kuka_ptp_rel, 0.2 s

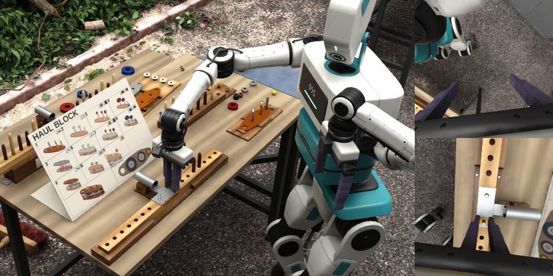R joints 85 8 -97 61 -90 81 14, 550 -39 56, 0 0 -100, 64 -77 0, 21. L joints 30 111 14 139 -43 102 -129, 204 312 322, 0 0 -100, 0 100 0, 128. Torso joints 370. Base. Camera 783 1318 1319, -19 -77 -61, -98 21 5

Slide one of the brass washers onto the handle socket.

R: GRIP(35.6)
